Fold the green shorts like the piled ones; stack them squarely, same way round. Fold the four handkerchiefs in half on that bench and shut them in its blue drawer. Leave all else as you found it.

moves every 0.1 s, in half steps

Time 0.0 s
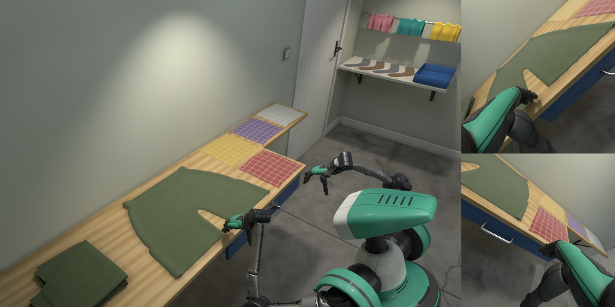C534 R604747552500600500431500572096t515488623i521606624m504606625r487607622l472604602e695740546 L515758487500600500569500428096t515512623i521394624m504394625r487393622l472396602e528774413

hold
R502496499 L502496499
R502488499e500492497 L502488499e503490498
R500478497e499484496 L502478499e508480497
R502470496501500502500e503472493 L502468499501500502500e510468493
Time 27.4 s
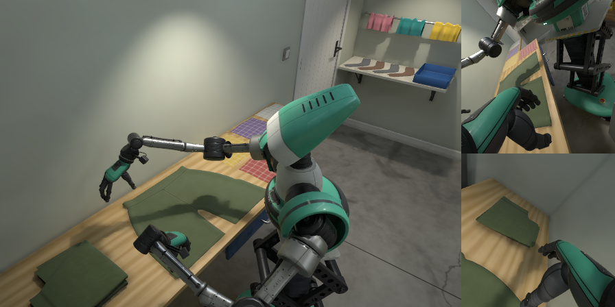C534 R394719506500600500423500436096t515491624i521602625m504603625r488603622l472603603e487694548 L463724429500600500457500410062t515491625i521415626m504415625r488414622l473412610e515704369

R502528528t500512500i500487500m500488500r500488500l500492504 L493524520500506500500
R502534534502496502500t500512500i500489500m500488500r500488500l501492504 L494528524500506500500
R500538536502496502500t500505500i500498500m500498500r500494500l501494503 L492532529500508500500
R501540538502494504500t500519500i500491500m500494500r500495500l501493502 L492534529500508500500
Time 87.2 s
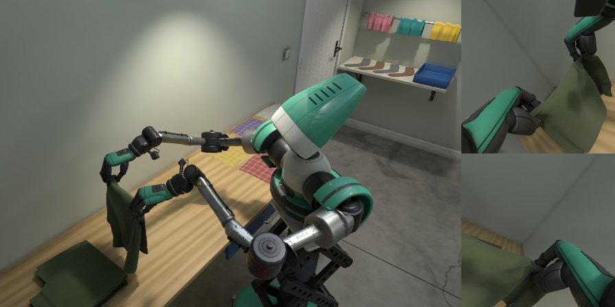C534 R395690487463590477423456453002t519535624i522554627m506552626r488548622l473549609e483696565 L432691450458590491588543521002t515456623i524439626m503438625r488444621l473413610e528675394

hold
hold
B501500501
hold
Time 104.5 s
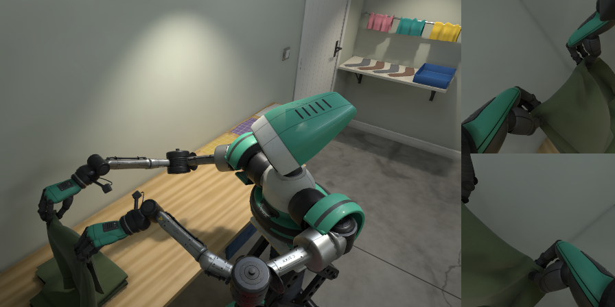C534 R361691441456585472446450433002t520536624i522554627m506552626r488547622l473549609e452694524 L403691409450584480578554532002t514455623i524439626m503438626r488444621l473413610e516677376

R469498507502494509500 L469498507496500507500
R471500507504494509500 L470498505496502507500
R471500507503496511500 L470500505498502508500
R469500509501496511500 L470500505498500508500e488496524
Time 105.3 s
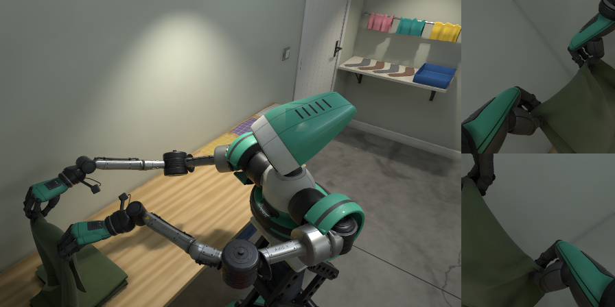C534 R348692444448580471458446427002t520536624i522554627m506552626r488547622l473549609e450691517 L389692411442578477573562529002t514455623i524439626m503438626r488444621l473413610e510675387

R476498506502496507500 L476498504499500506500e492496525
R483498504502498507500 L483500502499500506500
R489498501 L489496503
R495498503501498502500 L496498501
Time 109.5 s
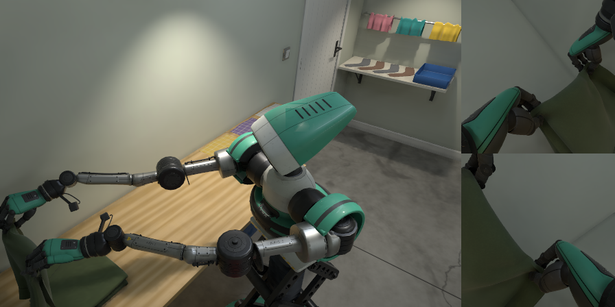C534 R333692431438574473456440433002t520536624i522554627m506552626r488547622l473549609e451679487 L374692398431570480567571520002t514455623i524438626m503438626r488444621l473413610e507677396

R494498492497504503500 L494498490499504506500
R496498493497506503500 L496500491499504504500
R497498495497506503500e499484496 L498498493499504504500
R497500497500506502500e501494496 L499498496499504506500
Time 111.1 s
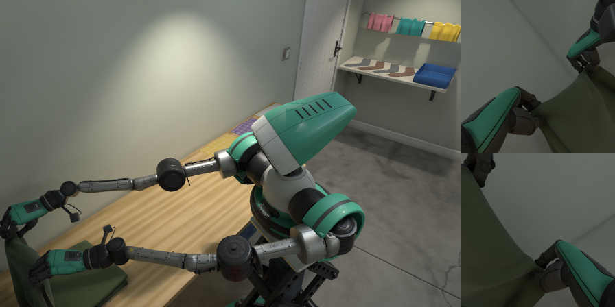C534 R333701430438575477455442432002t520536624i522554627m506552626r488547622l473549609e451679486 L373701397429567480565574519002t515455623i524438626m503438626r488444621l473413610e507683397

R506512510507496498500e494460507 L508512510500496498500
R506510508505496497500e495492503 L508510508
R505508505e497528503 L506508508
R503502503502498499500e498542501 L503502503500498500500
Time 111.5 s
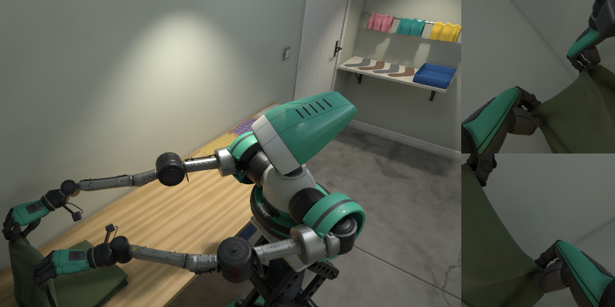C534 R334704433440577479455446429002t520536624i522554627m506552626r488547622l473549609e451677487 L375704399430568479565573520002t515455623i524438626m503438626r488444621l473413610e508684397

Re498526501
L502500500
hold
R502498500
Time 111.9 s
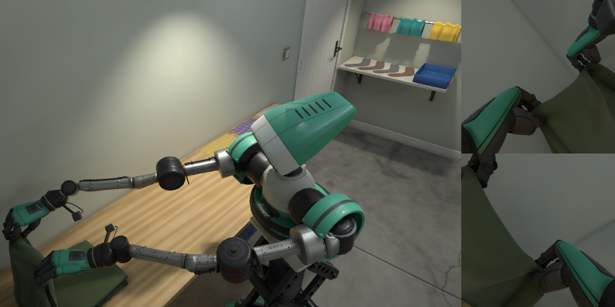C534 R334704432441578478455446428002t520536624i522554627m506552626r488547622l473549609e451680488 L374704399430568478565573521002t515455623i524438626m503438626r488444621l473413610e508684397

hold
hold
hold
hold
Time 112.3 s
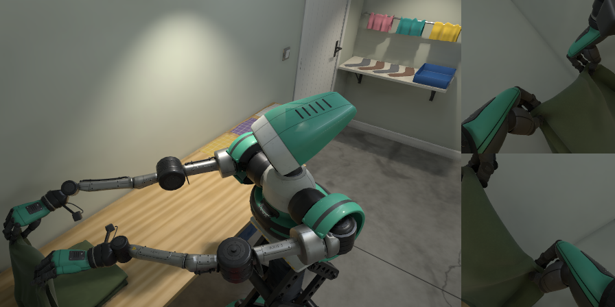C534 R334704432441578478455446428002t520536624i522554627m506552626r488547622l473549609e451680488 L374704399430568478565573521002t515455623i524438626m503438626r488444621l473413610e508684397

hold
hold
hold
hold
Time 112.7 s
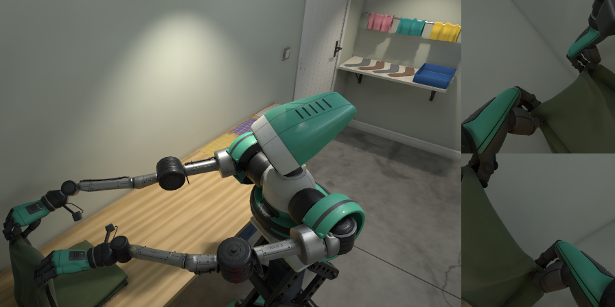C534 R334704432441578478455446428002t520536624i522554627m506552626r488547622l473549609e451680488 L375704399430568478565573521002t515455623i524438626m503438626r488444621l473413610e508684397

hold
hold
hold
hold
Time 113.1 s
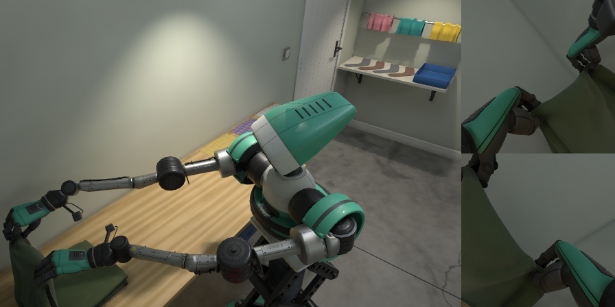C534 R334704432441578478455446428002t520536624i522554627m506552626r488547622l473549609e451680488 L374704399430568478565573521002t515455623i524438626m503438626r488444621l473413610e508684397

hold
hold
hold
R501500502 L502500500
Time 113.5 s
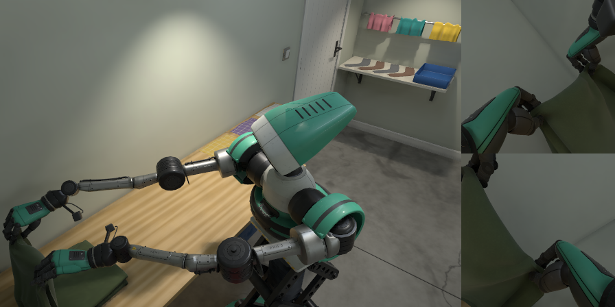C534 R334704432441578478455446428002t520536624i522554627m506552626r488547622l473549609e451680488 L374704399430568478565573521002t515455623i524438626m503438626r488444621l473413610e508684397

R501502504502498499500e499466498 L503502503
R501506504504498499500e498470500 L505506505500500498500
R505504503504496499500e500498502 L505508505500498498500
R507512506506496500500 L505508505
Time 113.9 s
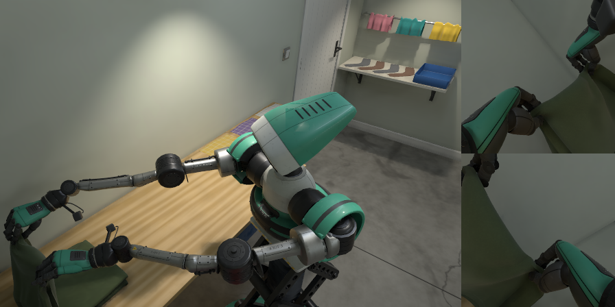C534 R334705433442579479456448427002t520536624i522554627m506552626r488547622l473549609e451678488 L375705400431569478565573521002t515455623i524438626m503438626r488444621l473413610e508684397

R504512509506496500500 L506510508500498498500
R504514509506496500500e498484501 L506512508500498498500
R504510507504496499500e498476501 L507512506500498498500
R507510506506494500500e500494502 L509510506500498498500
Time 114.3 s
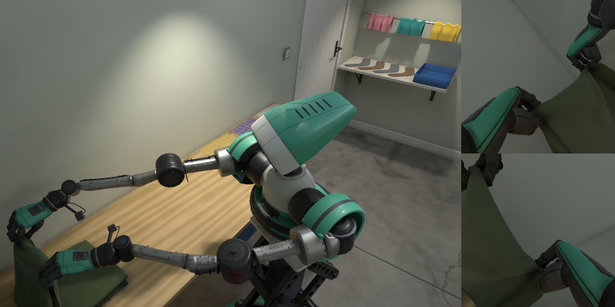C534 R335708434443580481458451423002t521536624i522554627m506552626r488547622l473549609e450677488 L376708401432570477566572522002t515455623i524438626m503438626r488444621l473413610e508685397

R506514508507494498500e501516504 L508510508500496498500
R506514508507496498500e499518506 L506512508500496498500e500498502
R506514508506496500500 L504512507501498496500
R506510508508496500500 L506506508500498498500
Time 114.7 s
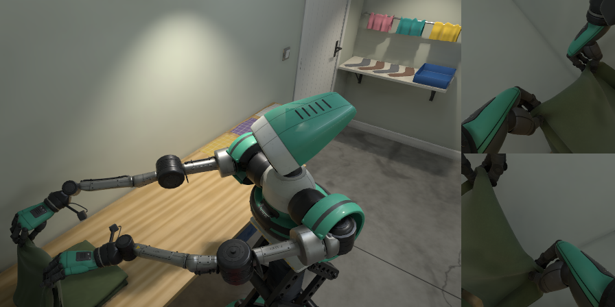C534 R336711436445581482461456420002t521536624i522554627m506552626r488547622l473549609e450680489 L377711402434571476567570524002t514455623i524438626m503438626r488444621l473413610e508685397

R508516508507494498500 L508514508500498498500
R506512508506494500500 L506512508500498498500
R505512505506496500500e499482498 L506510508501498496500
R504512507506496500500e500498502 L506510508
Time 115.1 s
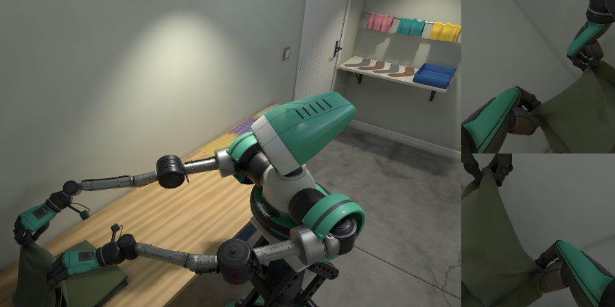C534 R337715437446583485463460416002t521536624i522554627m506551626r488547622l473549609e450680490 L378714404436572475568569525002t514455623i524438626m503438626r488444621l473413610e508687398

R507508506504496499500e499520506 L505508505500498498500
R504508507504498499500e500520506 L505506503
R503504505 L503504505
R501500502502498500500
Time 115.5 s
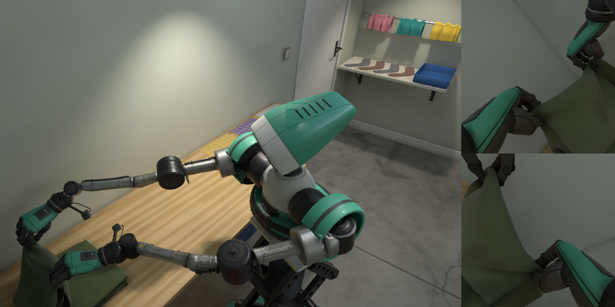C534 R338716439447583486464462415002t521536624i522554627m506551626r488547622l473549609e450683491 L379715405437573475568568526002t514455623i524438626m503438626r488444621l473413610e508687398

L502500500
hold
hold
hold
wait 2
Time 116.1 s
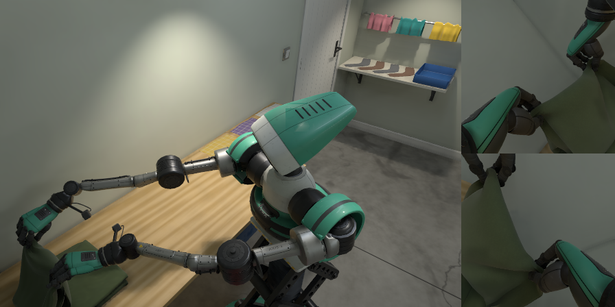C534 R338717439447583486465463414002t521536624i522554627m506551626r488547622l473549609e450681491 L379716405437573475568568526002t514455623i524438626m503438626r488444621l473413610e508687398

R501500502 L503498503
R503500505 L507498506502498500500
R506500510500500498500 L508500508
R509502513 L510502511500498498500
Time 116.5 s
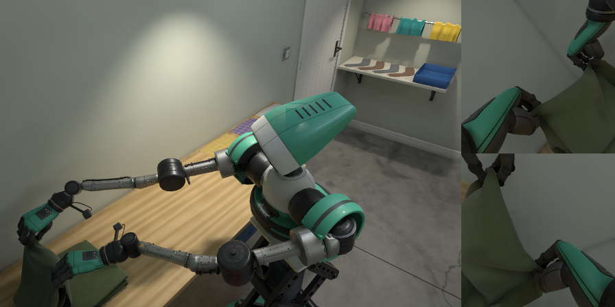C534 R339717440447584486465463414002t521536624i522554627m506551626r488547622l473549609e450685492 L380716406437573475568568527002t514455623i524438626m503438626r488444621l473413610e508688398

R511502513498500500500 L513502514
R513504514498500500500 L515502516500498498500
R515504516499500498500 L515502516
R515504516499498498500 L515504516502498499500
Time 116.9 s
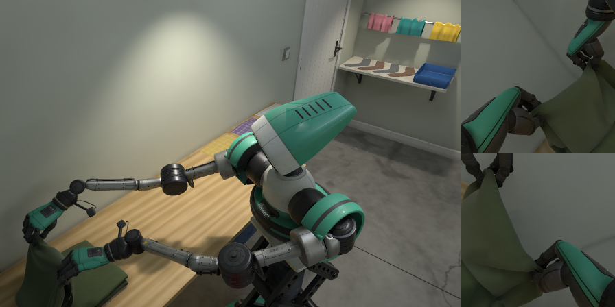C534 R341718443448584485464463414002t521536624i522554627m506551626r488547622l473549609e451694496 L383717409438574474569567528002t514455623i524438626m503438626r488444621l473413610e509689396

R513506516 L515506516
R513506516 L512506517500498498500
R513506516499500498500 L513506516
R513506514 L513506516500498498500
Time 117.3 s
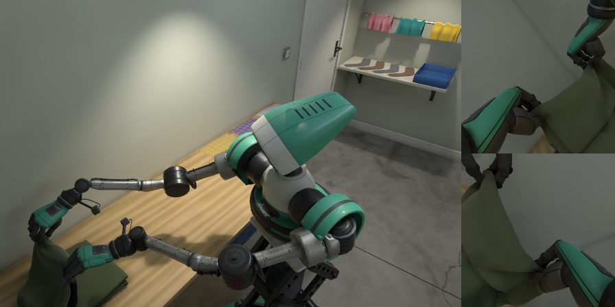C534 R344719445449584484465462414002t521536624i522554627m506551626r488547622l473549609e453700500 L385718412439575474569566529002t514455623i524438626m503438626r488444621l473413610e509690396

R513506514499498498500 L513506514
R511508513498498500500 L513506516502498500500
R511506515496500499500 L513508514502498500500
R511508515496500499500 L511510513500498500500
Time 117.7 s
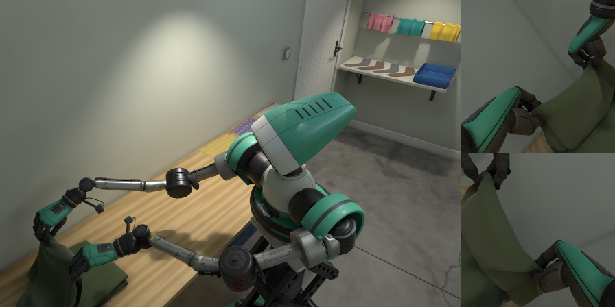C534 R346721448450585482465461415002t521536624i522554627m506551625r488547622l473549609e454704504 L388720415440575474569566531002t514455623i524438626m503438626r488444621l473413610e509691395

R511508515497500497500 L511510513
R511510513 L511510515500498498500
R511510513496498499500 L511510513
R511512513496498499500 L511510513
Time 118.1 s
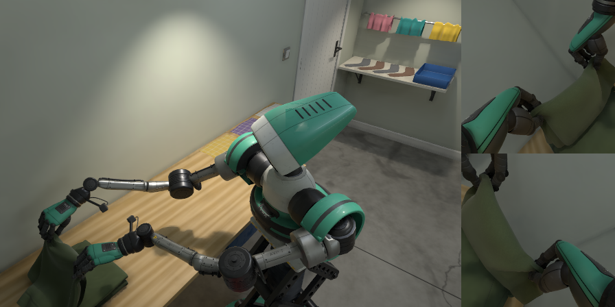C534 R348723451451585479465459416002t521536624i522554627m506551625r488547622l473549609e456708506 L390723418441576473569565532002t514455623i524438626m503438626r488444621l473413610e510692396

R509512513496500499500m499489494 L511512513500498500500
R511514513496500499500 L511512513
R509512513496500499500e509518504 L511514515500498500500e499502504
R509514513497500497500 L511514513
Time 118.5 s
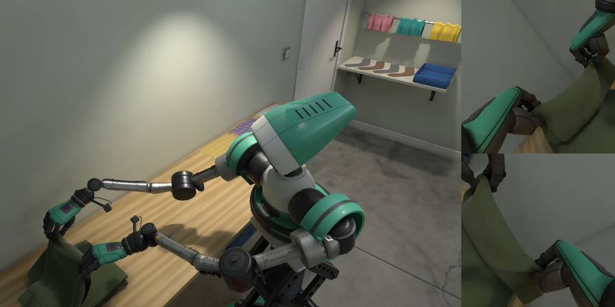C534 R350726454452585477464457417001t521536624i522554627m505551625r488547622l473549609e458712509 L392726421441576472568565533002t514455623i524438626m503438626r488444621l473413610e510694397

R510514511497500497500 L509514513500498500500
R511516513496500499500 L510516511500498498500
R509516513496500499500 L510516511
R510516511496498499500 L510516511
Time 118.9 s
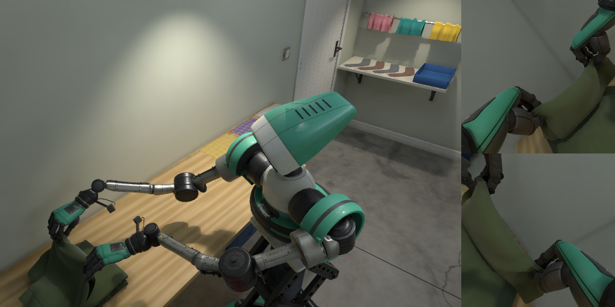C534 R352730456453584475464455418001t521536624i522554627m505551625r488547622l473549609e460715510 L394729423442576472569564533002t514455623i524438626m503438626r488444621l473413610e510695398

R508516510 L510514511500498500500
R508514508497500497500 L508512508
R504510507 L505510505
R505506505 L505508505
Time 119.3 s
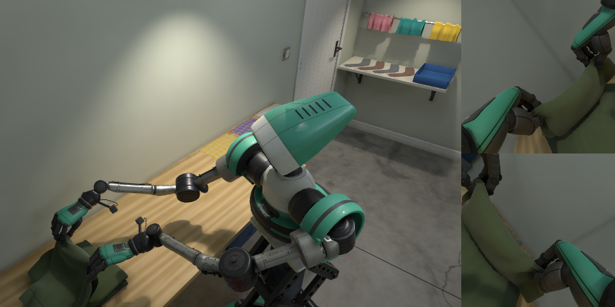C534 R353733458454585473463454419001t521536624i522554627m505551625r488547622l473549609e461717512 L395732425442576471568565534002t514455623i524438626m503438626r488444621l473413610e510697399

hold
hold
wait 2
R500500500
R500500498
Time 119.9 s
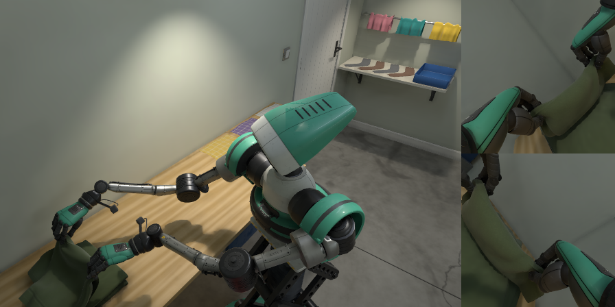C534 R353733458454585473463454419001t521536624i522554627m505551625r488547622l473549609e461717512 L395732425442576471568564534002t514455623i524438626m503438626r488444621l473413610e510697399

hold
hold
R500498500
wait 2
R501500502 L501500502
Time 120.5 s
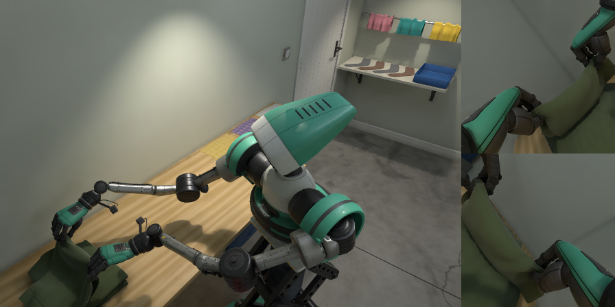C534 R353733458454585473464454419001t521536624i522554627m505551625r488547622l473549609e461717512 L395732425442576471568564534002t514455623i524438626m503438626r488444621l473413610e510697399

R503502505498500500500 L503502503
R506506508 L504506507502498500500
R508508508496500501500 L506508508
R510510511 L509510513e504516507
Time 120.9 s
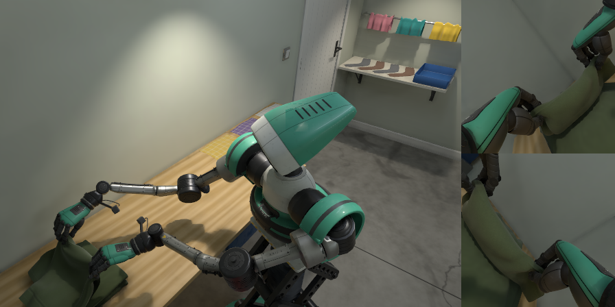C534 R354734459454584471464452420001t521536624i522554627m505551625r488547622l473549609e462719513 L396734426442577471568564535002t514455623i524438626m503438626r488444621l473413610e510698400

R509512513496500499500 L510512511e507520506
R509512513496500499500 L510514511
R511514513494498499500 L510514511
R509514513 L509514513
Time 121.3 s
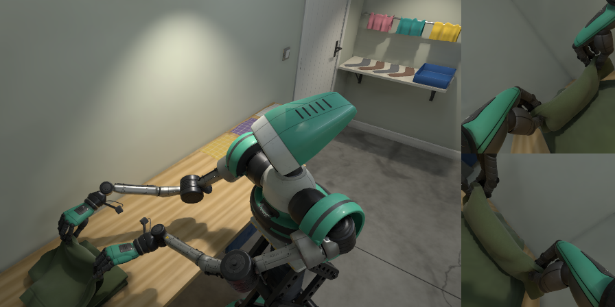C534 R356737461455583468464450421001t521536624i522554627m505551625r488547622l473549609e465721515 L398737429443577471568564535002t514455623i524438626m503438626r488444621l473413610e511701401

R509514513497500497500 L509512513
R510512511496500499500 L510514511500498500500
R510514511496500499500 L510514511
R510514511496500499500 L510514511
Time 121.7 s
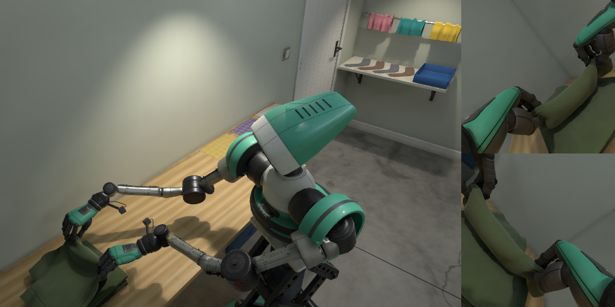C534 R358740463455583466463449422001t521536624i522554627m505551625r488547622l473549609e467723516 L399740431443577471568564536002t514455623i524438626m503438626r488444621l473413610e512703403

R510514511494500499500 L508512510
R510514511494500499500 L508514510
R508512510494500499500 L508514510
R508514510495500497500 L508516510500498500500
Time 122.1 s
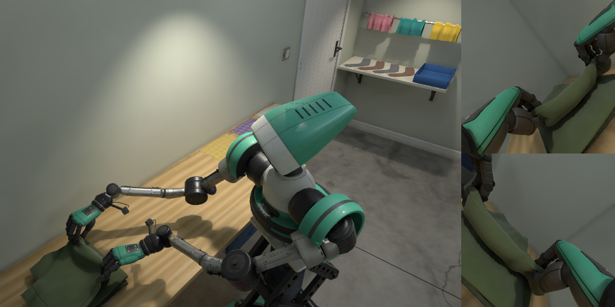C534 R360743466456582463463446425001t521536624i522554627m505551625r488547622l473549609e469725517 L401743433443577471568564536002t514455623i524438626m503438626r488444621l473413610e512704404

R508516510495502497500 L508516510
R508514510495502497500 L508514510e505516512
R508514510495502497500 L507514512e507520512
R508514510495502497500 L508516510
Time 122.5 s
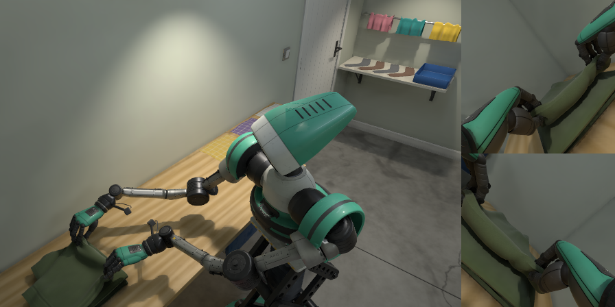C534 R361746468458582461460444427002t521536624i522554627m505551625r488547622l473549609e471727518 L402746435443577470567564536002t514455623i524438626m503438626r488444621l473413610e513707406

R506516510495502497500 L508516510500498500500
R506514508495500497500 L506514508
R504512507495500497500 L506512508
R505508505 L505510505
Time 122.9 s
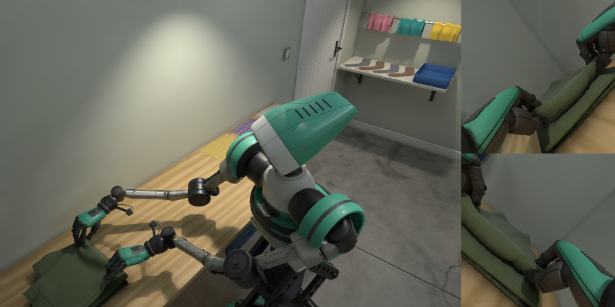C534 R362750469459581457458442430002t521536624i522554627m505551625r488547622l473549609e472728518 L404749437443576469567564537002t514455623i524438626m503438626r488444621l473413610e514709409

R503506505498502500500 L503506503
L501502502
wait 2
L502500500
Rt500539480
R501498502t498529487i497481491m499496496r499505500l499505501 L502498500t504478488i497516494m501508496r499497501l500503501
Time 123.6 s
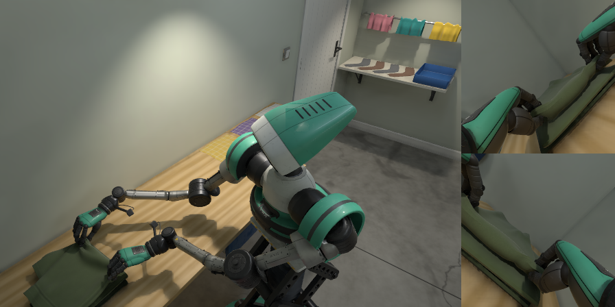C534 R362750470459581457458442430002t521536624i522554627m505551625r488547622l473549609e472729518 L404750437443576469567564537002t514455623i524438626m503438626r488444621l473413610e514709409

R503496503t496508497i499499498m499507499r500510500l498511501 L501496502t502500498i497504498m501501498r499492501l501511501
R503496503t494492500i499511499m499512500r499522502l499516501 L503496505t501517501i498496499m501496499r500493500l501513500
R503496503499498498500t493490500i496513499m500514500r500516500l501516500 L503496505t501519502i499494500m500495500l501512498
R503496503t495488500i497512498m500512500r500508499 L503496503t501518501i499493500m500495501r500495500
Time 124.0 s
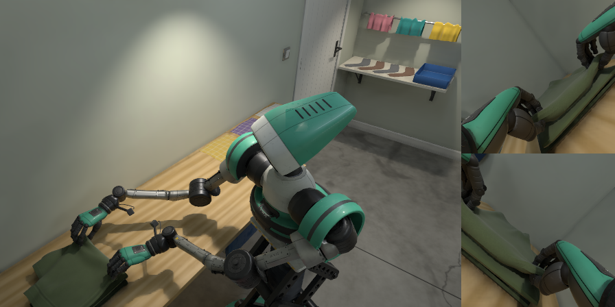C534 R363750470459581457458442430012t517533624i523560626m504561625r487563623l471562610e473729519 L404750438443577470567564537013t515464623i521437625m504436624r487438622l473425611e514709409

R503496503500500500500t498493500i498506499m500505500r501502499 L503496503t500508501i500497501r500495500l499503499
R503498503t500499500i499501500 L503496503t500501500
R503498503m500498500 L503496503t500498500i500501500m500501500
R503496503 L503498503m500501500
